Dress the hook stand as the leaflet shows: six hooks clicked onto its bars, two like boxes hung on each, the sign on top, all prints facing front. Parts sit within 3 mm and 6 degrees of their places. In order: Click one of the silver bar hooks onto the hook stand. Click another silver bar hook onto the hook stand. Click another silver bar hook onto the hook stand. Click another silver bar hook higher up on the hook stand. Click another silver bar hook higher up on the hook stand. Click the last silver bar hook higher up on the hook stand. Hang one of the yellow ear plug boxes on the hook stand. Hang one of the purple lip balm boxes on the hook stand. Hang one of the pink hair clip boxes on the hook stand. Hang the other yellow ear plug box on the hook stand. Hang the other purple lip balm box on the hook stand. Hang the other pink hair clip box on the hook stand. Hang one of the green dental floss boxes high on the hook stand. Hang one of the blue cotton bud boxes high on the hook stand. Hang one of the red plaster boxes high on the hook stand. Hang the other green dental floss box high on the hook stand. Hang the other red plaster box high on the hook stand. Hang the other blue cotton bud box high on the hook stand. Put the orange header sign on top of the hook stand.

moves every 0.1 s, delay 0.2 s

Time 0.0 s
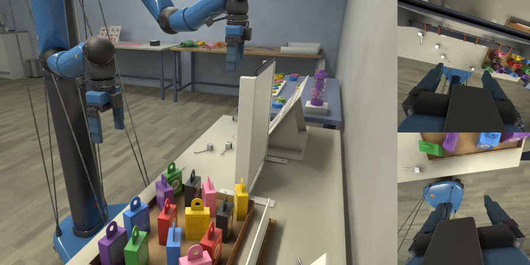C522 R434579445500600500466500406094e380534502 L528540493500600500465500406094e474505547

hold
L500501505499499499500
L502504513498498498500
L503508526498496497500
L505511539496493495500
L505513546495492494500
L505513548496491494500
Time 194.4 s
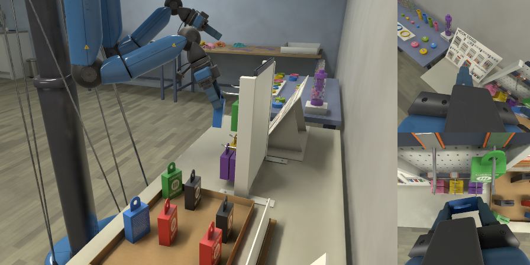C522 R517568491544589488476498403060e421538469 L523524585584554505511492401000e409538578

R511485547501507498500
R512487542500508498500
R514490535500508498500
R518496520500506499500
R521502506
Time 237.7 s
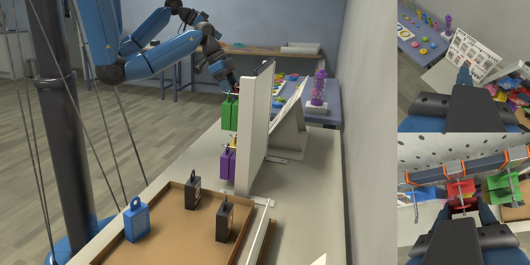C522 R531565492546586480460500408060e433538474 L523524585584554505511492401000e409538578

hold
hold
hold
hold
hold
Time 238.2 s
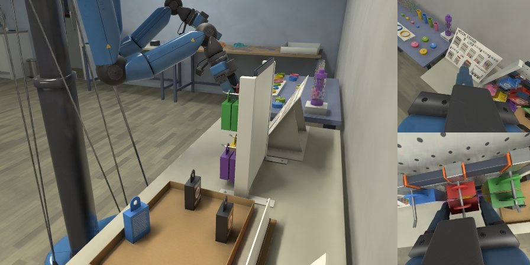C522 R532566491546586480460500408071e434538474 L523524585584554505511492401000e409538578

R494494503
R488489505
R487488505
R488489505
R488493505501499502500
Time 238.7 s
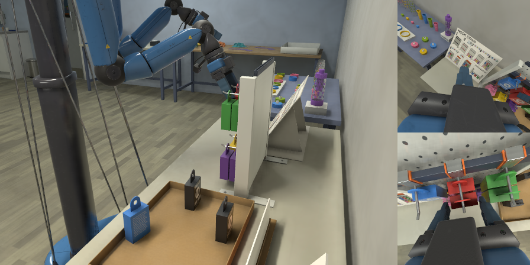C522 R528562493546586480460500408071e432538474 L523524585584554505511492401000e409538578

R487497502502498503460
R487500499503499504460
R487503496503500505460
R488504493502501504500
R488504490502502504471
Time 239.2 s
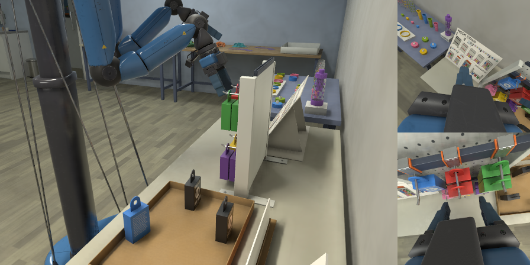C522 R521561494542589484462501408066e429538473 L523524585584554505511492401000e409538578

R487505488503503505500
R486507484504505505500
R484509480504507506500
R482510476505509507500
R477512469507512508500
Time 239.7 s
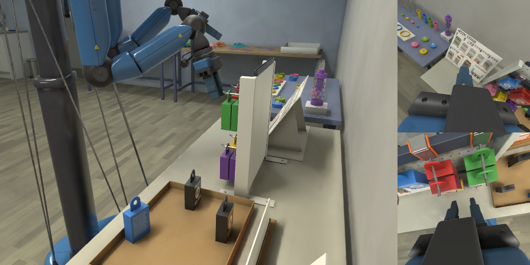C522 R513565486532594487454503411030e423538470 L523524585584554505511492401000e409538578

R473516463508516510500
R471517460509520511500
R471516459509522510500
R471516459509524510500
R472516459509526509500
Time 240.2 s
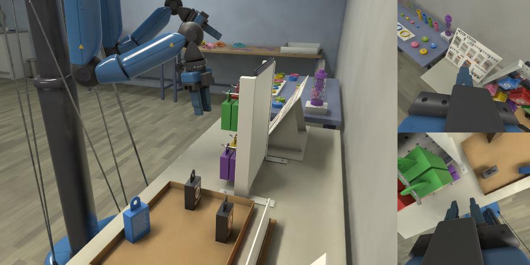C522 R500572468514599495431506428030e416538470 L523524585584554505511492401000e409538578

R472516460509527508500
R474515461509527507500
R474514461509527507500
R474514461509527505500
R474514462508528503500
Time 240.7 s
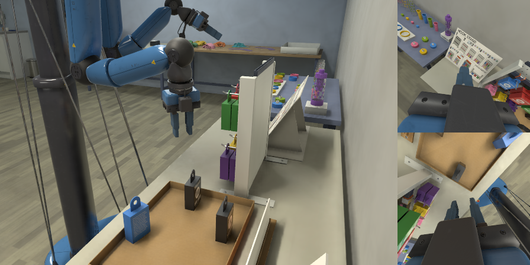C522 R483581444500599514403503476030e416537476 L523524585584554505511492401000e409538578

R474514462507529502500
R473514461506528501500
R473514460505528500500
R473515460505527499500
R474516461506526498500
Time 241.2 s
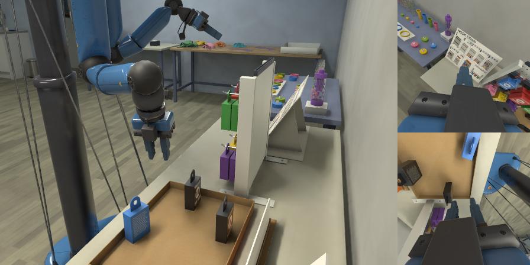C522 R468589424509596527405501530030e422538476 L523524585584554505511492401000e409538578

R479517466505521498500
R483516473503516499500
R489513483501510500500
R495510491501505500500
R498505496
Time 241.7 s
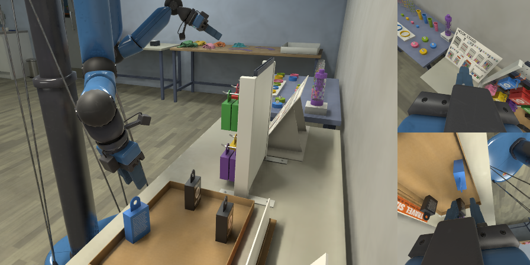C522 R458597409523593530421500561030e425538469 L523524584584554505511492401000e409538578

hold
hold
hold
R500500500
hold
hold
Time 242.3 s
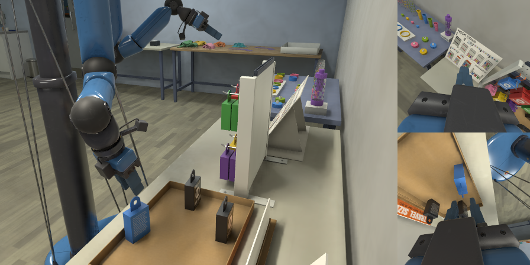C522 R457599407523593530422500563030e426538467 L523524585584554505511492401000e409538578

R500508500500501500500
R500517500499503500500
R500522500
R500522500
R500518499500500500500
R500512500
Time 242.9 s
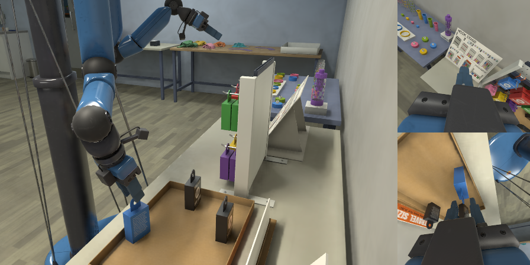C522 R457605407524593529424500565030e426538467 L523524585584554505511492401000e409538578

R500505500
hold
hold
R499500500500500500470
hold
hold
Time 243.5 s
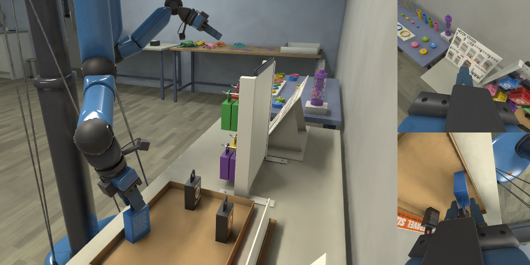C522 R457611407524593529424500565030e426538466 L523524585584554505511492401000e409538578

hold
hold
hold
hold
hold
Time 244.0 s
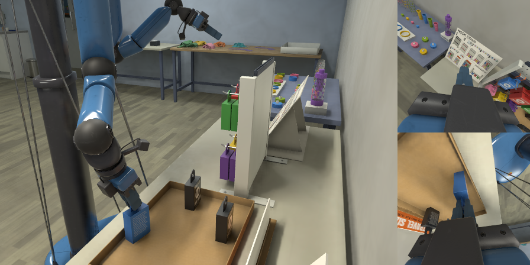C522 R457611407524593529424500565002e426538466 L523524585584554505511492401000e409538578

hold
hold
R500490500
R501481501
R505477507500499501500
R510477516501499502500
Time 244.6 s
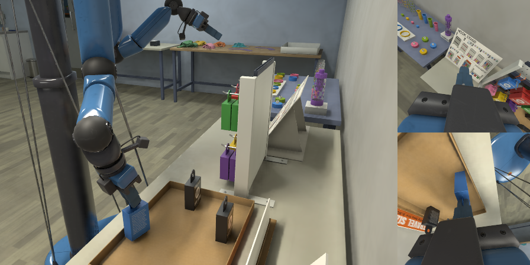C522 R457608407524593528424500565002e426538467 L523524585584554505511492401000e409538578

R518482529501498504500
R524489539501496505500
R527495544502495506500
R527498545502496506500
R526499545502496506500
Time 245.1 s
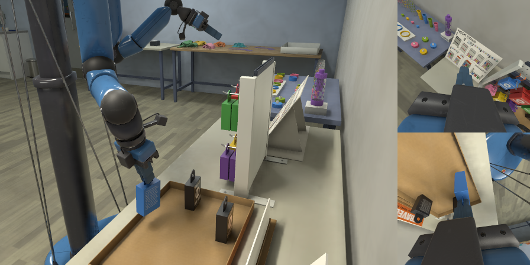C522 R466599421516594530421494561002e423538475 L523524585584554505511492401000e409538578

R525499545501496506500
R525501546500496505500
R525501546500497504500
R524502546499500501500
R524503546498502498500
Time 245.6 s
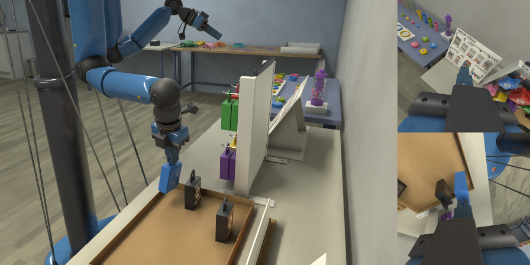C522 R482599449501595531418483554002e417537477 L523524585584554505511492401000e409538578

R524504547498505494500
R523506547498508491500
R519507542500510488500
R516509535503511487500
R510512522503508490500
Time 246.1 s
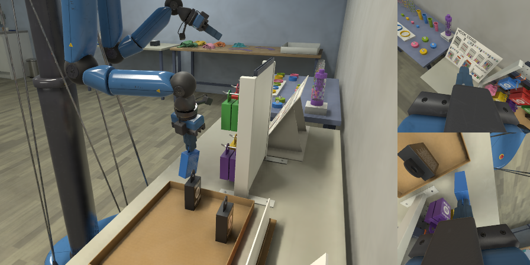C522 R493601471511596526422492562002e410537475 L523524585584554505511492401000e409538578

R505514511502504494500
R503515504
R501515500
R500513499
R500510500499500500528
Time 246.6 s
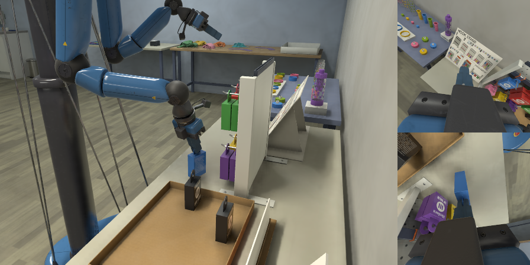C522 R497609480526593528427500569002e405536473 L523524585584554505511492401000e409538578

R500505500
hold
hold
R500500500
hold
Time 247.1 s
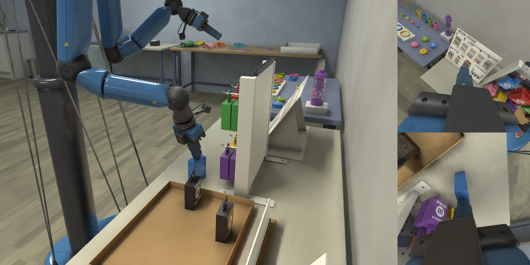C522 R497612480526593527427500569017e406536473 L523524585584554505511492401000e409538578

hold
hold
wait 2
R500491500
R500481500
R500477500498497499500
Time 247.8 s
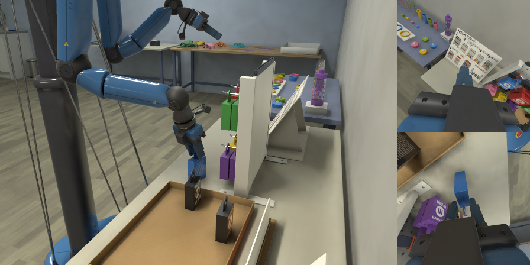C522 R497611480526593527427500569030e405536473 L523524585584554505511492401000e409538578

R500478500495493498540
R499485500490487497540
R499492500486481497540
R499497500484478497540
R499499499484477497531
